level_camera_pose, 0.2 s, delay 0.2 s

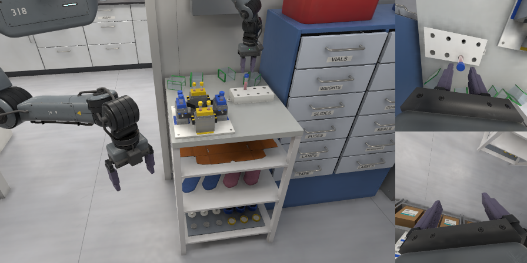R -182 547 539, 0 100 0, 79 0 62, 94. L 234 533 1235, 0 100 -1, -99 0 -14, 37. Base. Camera 679, -1 59 81, 100 1 0
R454637385500600500579500562094 L559633559500600499401500486037 B500500500

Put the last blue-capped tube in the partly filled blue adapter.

L559634559500600499401500486037
